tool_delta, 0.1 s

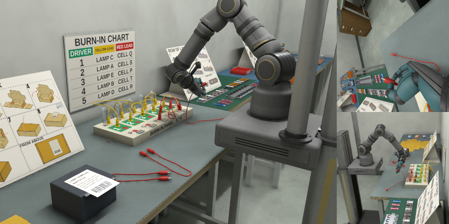R 157 338 1385, 37 -5 93, 43 90 -12, 1, tips 15 31 90, 15 51 91, 5 38 53. Base. Camera 499, 1 32 95, 100 -2 0

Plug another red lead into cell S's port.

R490495491504508522499t501508496i501493497m500500501 B500500500
